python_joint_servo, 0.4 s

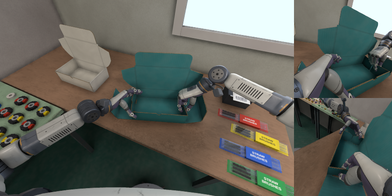R joints 62 49 -72 93 107 -69 -40, 483 -158 48, -28 2 -96, 17 98 -2, 0, tips 14 37 124, 17 55 125, 6 45 63, -10 42 56, -22 42 51. L joints 21 50 -45 117 52 -22 53, 493 67 72, 4 -81 -59, -97 12 -22, 96, tips 16 19 119, 21 -112 120, 4 -112 122, -14 -115 117, -28 -109 99. Torso joints 608. Base. Head 3 50. Camera 125 3 565, 64 3 -77, 5 -100 0
right.servo_j([1.086, 0.848, -1.257, 1.626, 1.861, -1.208, -0.693])
right.gripper.move(0.000)
right.move_thumb(0.014, 0.037, 0.124)
right.move_index(0.017, 0.055, 0.125)
right.move_middle(0.006, 0.045, 0.063)
right.move_ring(-0.010, 0.042, 0.056)
right.move_little(-0.022, 0.042, 0.051)
left.servo_j([0.368, 0.869, -0.781, 2.034, 0.912, -0.391, 0.927])
left.gripper.move(0.096)
left.move_thumb(0.016, 0.019, 0.119)
left.move_index(0.021, -0.112, 0.120)
left.move_middle(0.004, -0.112, 0.122)
left.move_ring(-0.014, -0.115, 0.117)
left.move_little(-0.028, -0.109, 0.099)
torso.move(0.608)
base.move(0.000, 0.000, 0.000)
head.move(0.051, 0.880)

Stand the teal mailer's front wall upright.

right.servo_j([1.087, 0.846, -1.259, 1.625, 1.857, -1.207, -0.691])
right.gripper.move(0.016)
right.move_thumb(0.015, 0.025, 0.125)
right.move_index(0.015, 0.068, 0.126)
right.move_middle(0.006, 0.045, 0.069)
right.move_ring(-0.010, 0.040, 0.064)
right.move_little(-0.022, 0.040, 0.057)
left.servo_j([0.360, 0.866, -0.783, 2.023, 0.920, -0.395, 0.939])
left.move_thumb(0.012, 0.017, 0.120)
left.move_ring(-0.024, -0.114, 0.117)
left.move_little(-0.025, -0.107, 0.100)
head.move(0.054, 0.879)
